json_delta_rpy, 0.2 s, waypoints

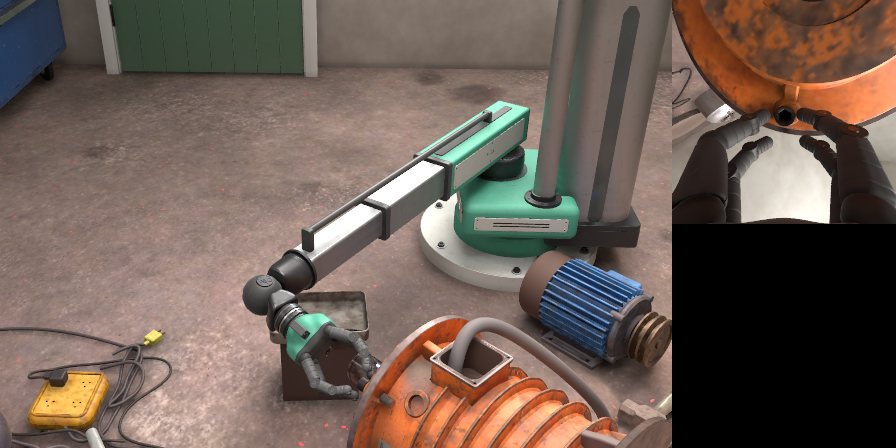R 382 916 296, -72 67 -19, -63 -51 58, 28, tips 18 -22 146, 18 22 146, -18 26 147, -18 -22 146. Camera 349 1907 1184, 6 -86 -51, -100 -6 -1

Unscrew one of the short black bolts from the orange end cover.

{"arm": {"position": {"x": 3.3, "y": 3.8, "z": -5.3}, "rotation": {"roll": -18.2, "pitch": 13.4, "yaw": -6.7}, "thumb": {"thumb_x": 0.0, "thumb_y": -0.5, "thumb_z": -0.1}, "index": {"index_x": 0.0, "index_y": -0.2, "index_z": 0.0}, "middle": {"middle_x": 0.0, "middle_y": -2.0, "middle_z": 0.0}, "ring": {"ring_x": 0.0, "ring_y": 0.2, "ring_z": 0.0}}}
